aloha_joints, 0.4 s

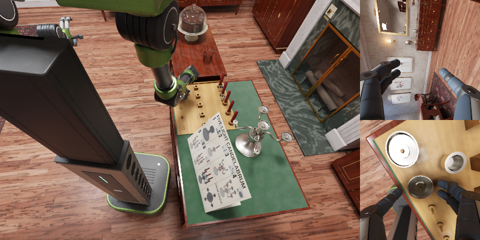R joints 16 8 62 39 -82 69, 470 -259 825, 0 0 -100, -7 -100 0, 71, tips 0 -45 145, 12 43 146, -12 44 147. L joints 14 -19 140 0 -81 0, 501 326 1232, 95 24 -18, -17 -4 -98, 80, tips 0 49 146, 12 -48 147, -12 -48 147. Torso joints 824. Base. Camera -347 -345 1817, 53 5 -85, 12 -99 2
[0.244, -0.335, 2.444, -0.005, -1.415, 0.001, 0.63, 0.000, 0.049, 0.146, 0.012, -0.048, 0.147, -0.012, -0.048, 0.147, 0.274, 0.139, 1.086, 0.688, -1.431, 1.198, 0.56, 0.000, -0.045, 0.145, 0.012, 0.043, 0.146, -0.012, 0.044, 0.147, 0.824, 0.000, 0.000, 0.000]

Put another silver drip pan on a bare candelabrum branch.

[0.245, -0.336, 2.444, -0.004, -1.415, 0.000, 0.63, 0.000, 0.049, 0.146, 0.012, -0.048, 0.146, -0.012, -0.048, 0.146, 0.273, 0.165, 1.002, 0.695, -1.385, 1.159, 0.47, 0.000, -0.038, 0.145, 0.012, 0.038, 0.146, -0.012, 0.039, 0.147, 0.824, 0.000, 0.000, 0.000]
